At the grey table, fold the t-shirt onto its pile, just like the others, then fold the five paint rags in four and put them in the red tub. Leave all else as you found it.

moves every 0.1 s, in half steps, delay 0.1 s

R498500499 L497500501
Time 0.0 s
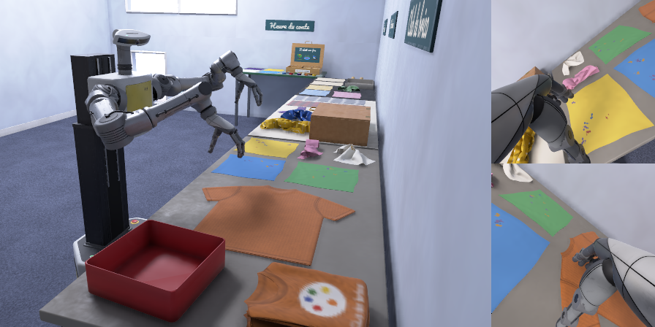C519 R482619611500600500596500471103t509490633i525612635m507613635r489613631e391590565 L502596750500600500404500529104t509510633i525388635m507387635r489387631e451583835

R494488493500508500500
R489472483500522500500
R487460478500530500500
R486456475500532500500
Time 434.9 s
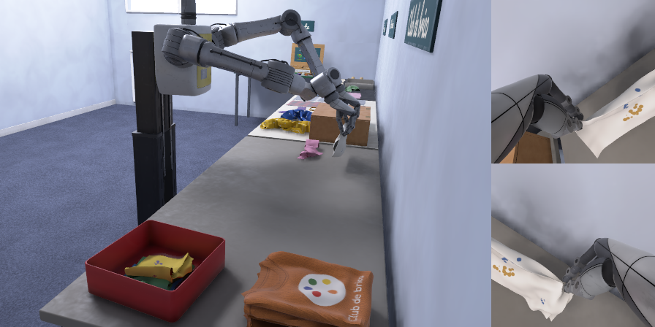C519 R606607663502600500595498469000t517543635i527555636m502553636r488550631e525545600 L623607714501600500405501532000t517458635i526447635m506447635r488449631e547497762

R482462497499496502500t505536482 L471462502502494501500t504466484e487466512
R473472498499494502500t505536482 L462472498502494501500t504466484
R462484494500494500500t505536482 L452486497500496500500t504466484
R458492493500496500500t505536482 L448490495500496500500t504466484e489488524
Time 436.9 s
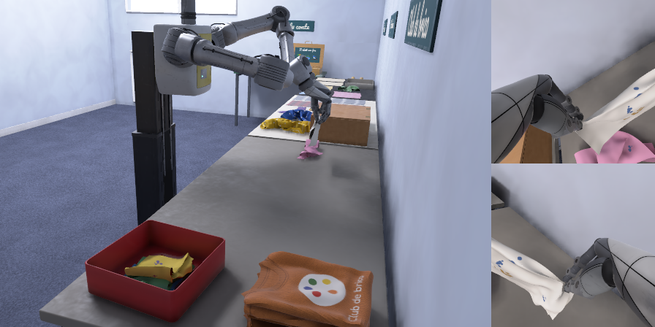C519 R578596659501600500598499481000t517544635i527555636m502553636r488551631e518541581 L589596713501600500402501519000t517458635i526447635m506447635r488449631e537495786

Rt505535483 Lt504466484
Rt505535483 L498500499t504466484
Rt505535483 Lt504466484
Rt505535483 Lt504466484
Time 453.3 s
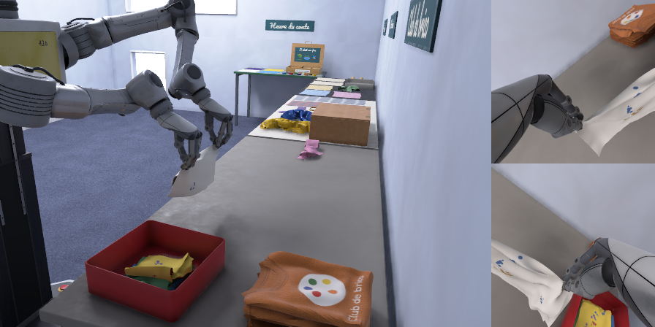C519 R460596509501600500595499467000t518546635i527556636m502554636r488551631e390541440 L477596561501600500405501533000t517458635i526447635m506447635r488449631e436495641

Rt504533483 Lt504466484
Rt504533483 Lt504466484
Rt504533483 Lt504466484
Rt504533483 Lt504466484
Rt504533484 Lt504466484
Rt504533483 Lt504466484
Rt504533483 Lt504466484
Rt504533483 Lt504466484
R494502500t504533484 L494502500t504466484
R484508503501500503500t504533484 L482506502501500503500t504466484e500508504
R473512505502500505500t504533483 L472512506502500505500t504466484e500522517
R467514507502500505500t504533483 L467516509502498505500t504466484e500514511
R467514509502498505500t504533483 L465516508502498505500t504466484e501504503
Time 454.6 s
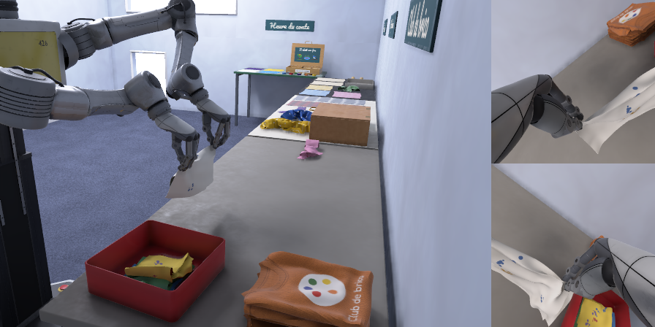C519 R457598510499600501595501467000t518546635i527556636m502554636r488551631e389542439 L474597561499600500405499533000t517458635i526447635m506447635r488449631e436498643

R467516509502498507500t504533484 L466514506502500505500t504466484e501502498
R466516506502500507500t504533484 L466514506502500507500t504466484
R466516506502500507500t504533484 L465516508502500507500t504466484
R467514507502498505500t504533483 L465516508502500507500t504466484
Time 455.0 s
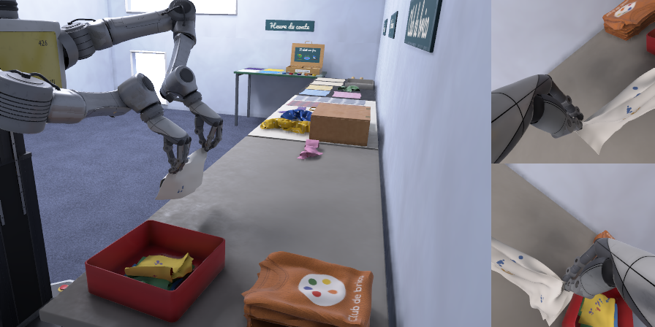C519 R450601512495600502595505468000t518546635i527556636m502554636r488551631e388544439 L467600563495600502405495532000t517458635i526447635m506447635r488449631e436499644

R467514509502498505500t504533483 L465516508502498505500t504466484
R467516507502500507500t504533484 L467514509504498506500t504466484
R467516509502500507500t504533484 L467514509504500506500t504466484
R469516509502500505500t504533484 L467516509502500505500t504466484
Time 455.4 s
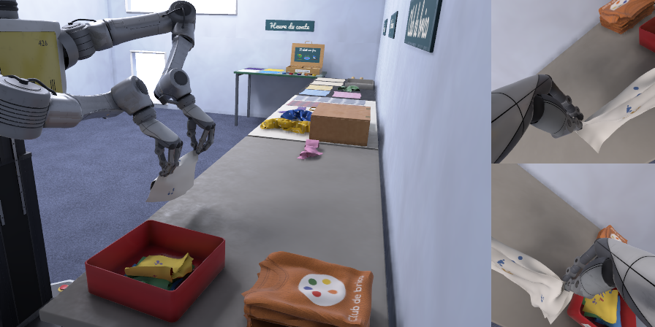C519 R443603514491600503595510469000t518546635i527557636m502554636r488551631e387546438 L460604565491600503405490531000t517458635i526447635m506447635r488449631e436500645

R468516511502500505500t504533483e500504500 L466516511502500507500t504466484e500500504
R468514511502500507500t504533483 L468514511t504466484e499498502
R468514511502500507500t504533484 L468514511502500505500t504466484
R466514511502500505500t504533484 L468516511502500505500t504466484
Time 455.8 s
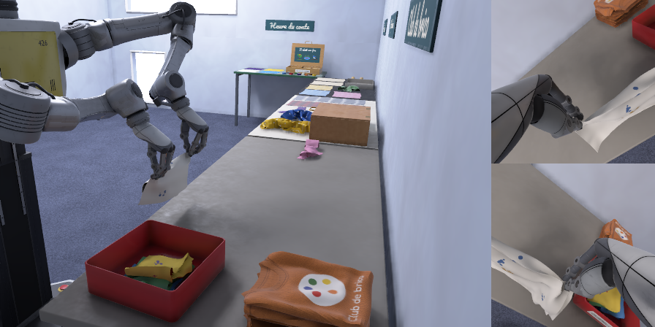C519 R436607516486599505594515469000t518546635i527557636m502554637r488551631e387549438 L452607568486599505406485531000t517458635i526447635m506447635r488449631e436502646

R467514509502500505500t504533484 L468516511502500505500t504466484
R468516511502500505500t504533483 L466516511502500505500t504466484
R468516511502500505500t504532483 L466514511502500507500t504466484
R469516509500500506500t504532484 L469516509502500507500t504466484
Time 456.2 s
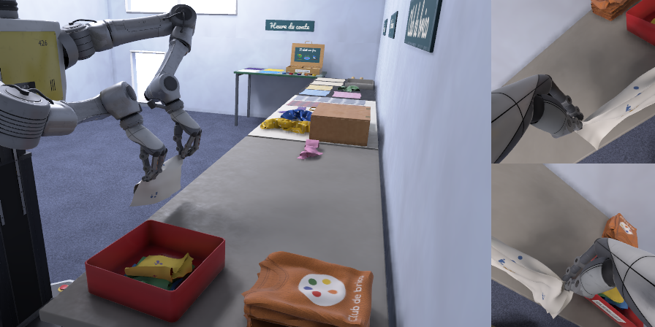C519 R430609519483598506593518469000t518546635i527557636m502554637r488551631e386552438 L447610570483598506407482531000t517458635i526447635m506447635r488449631e436504647

R469518509500500504500t504532484 L470518510502500505500t504466484e501506496
R471522508502500505500t504532484 L473522509t504466484e503508497
R474522507t504532484 L474522507501500503500t504466484e503510497
R475522510501500503500t504532484 L474522507500500504500t504466484
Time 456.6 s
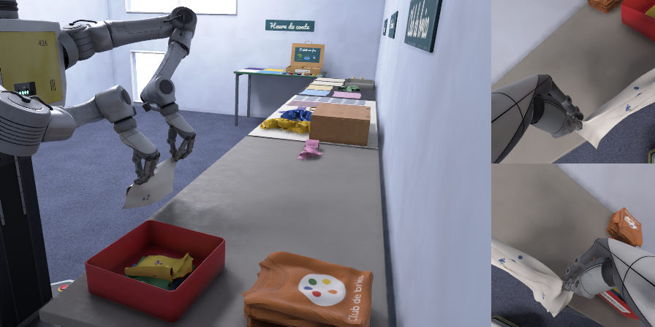C519 R423614521478597507592523469000t518546634i527557636m502554637r488551631e385556439 L440614573479598507407478530000t517458635i526447635m506447635r488449631e436507648

R475522510501500503500t504532484 L473522509t504466484
R473522509501500503500t504532484 L473522509501500503500t504466484e499526513
R474522507501500503500t504532484 L473522509503500503500t504466484e499532515
R476524508500500504500t504532484 L476522508t504466484
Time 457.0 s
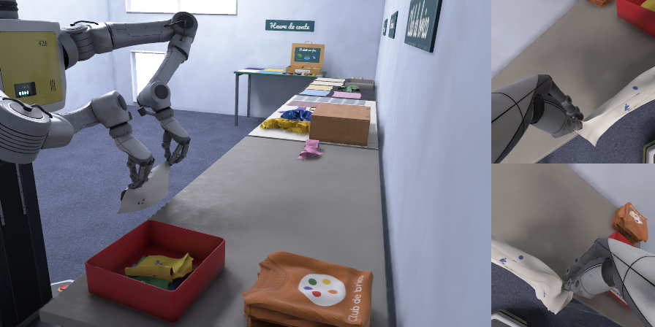C519 R418618523477597508592525470000t518546634i527557636m502554637r488551631e384560440 L435618574476597508408475530000t517458635i526447635m506447635r488449631e436513650

R481526506t504532484 L481526506t504466484
R484528503t504532484 L484528503499500502500t504466484
R486528503t504532484e496510500 L486528503t504466484
R486528503t504532484e497510501 L488528504t504466484
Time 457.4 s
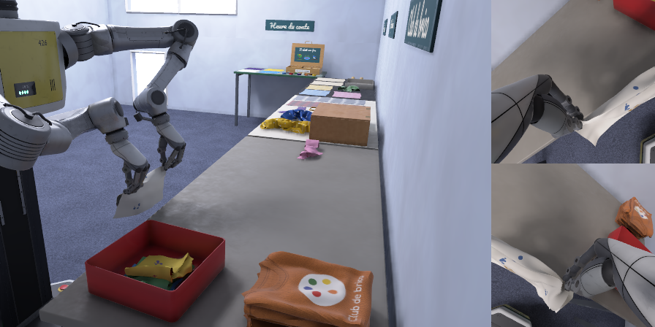C519 R414623524475597508592526470000t518546634i527557636m502554637r488551631e383563441 L431623576475597508408474530000t517458635i526447635m506447635r488449631e436517651

R488528504t504532484e496512500 L488528504t504466484
R489526502t504532484 L486526503t504466484
R493516502501500498500t504532484 L491516501t504466484
Rt504532484 Lt504466484
